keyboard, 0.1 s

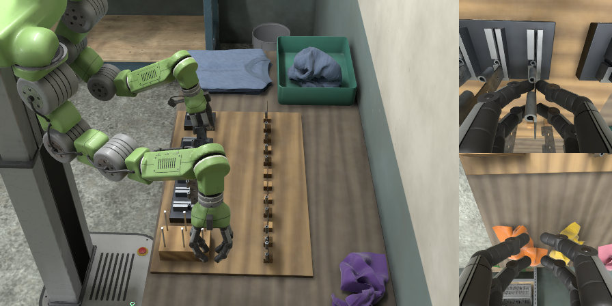R -62 1152 890, -1 97 -26, 100 0 -4, 13, tips 18 -15 146, 18 14 147, -18 15 147, -18 -14 147. L -99 1257 1498, 24 97 -1, 5 0 100, 0, tips 19 7 146, 18 -9 146, -18 -8 146, -18 7 146. Base. Camera 1369, -1 68 74, 100 2 0

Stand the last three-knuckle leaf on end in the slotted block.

R> x1 L> z6 thumb 0 3 0 index 0 -2 0 middle 0 -3 0 ring 0 2 0
